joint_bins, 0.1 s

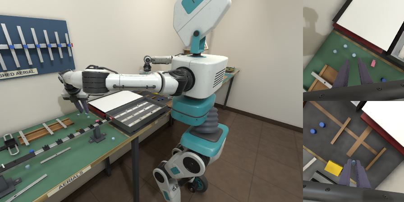R joints 90 29 -90 74 -90 89 -74, 558 -174 861, 0 0 -100, 87 49 0, 14. L joints 106 64 -116 74 -64 65 -47, 558 416 871, 24 -29 -93, -77 -64 0, 26. Torso joints 300. Base. Camera -232 754 1306, 56 -71 -42, -78 -63 3

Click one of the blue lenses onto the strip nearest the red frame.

130 125 129 137 129 130 141 0 128 128 128 128 128 128 128 51 128 128 128 128
